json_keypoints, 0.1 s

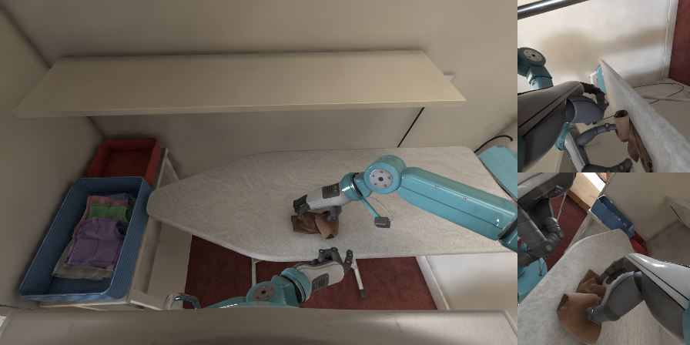R 368 -155 925, 0 -2 -100, 14 99 -2, 63, tips 15 8 124, 21 86 125, 4 86 125. L 282 -158 938, 84 -20 -50, 15 98 -14, 0, tips 32 -78 94, 29 -110 121, 5 -40 64. Base. Head 0 54. Camera 100 0 1503, 58 0 -81, 0 -100 0
{"right": {"points": [368.7, -153.4, 1044.6, 362.4, -196.4, 925.4, 373.8, -114.2, 924.0], "thumb": [15.1, 7.6, 124.4], "index": [21.1, 85.6, 125.3], "middle": [4.1, 85.6, 125.2]}, "left": {"points": [180.7, -134.5, 997.4, 283.5, -148.7, 936.2, 280.5, -168.3, 939.1], "thumb": [32.4, -78.3, 94.0], "index": [29.0, -109.9, 121.2], "middle": [5.2, -40.4, 64.2]}, "base": [0.0, 0.0, 0.000], "head": [-0.001, 0.950]}

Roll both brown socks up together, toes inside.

{"right": {"points": [368.2, -153.3, 1052.2, 362.4, -200.7, 932.5, 372.8, -107.6, 931.8], "thumb": [15.1, -0.4, 124.4], "index": [21.1, 93.6, 125.3], "middle": [4.1, 93.6, 125.2]}, "left": {"thumb": [32.4, -78.4, 94.0], "index": [28.7, -110.1, 121.7], "middle": [5.3, -39.7, 64.6]}, "base": [0.2, 0.0, 0.000]}
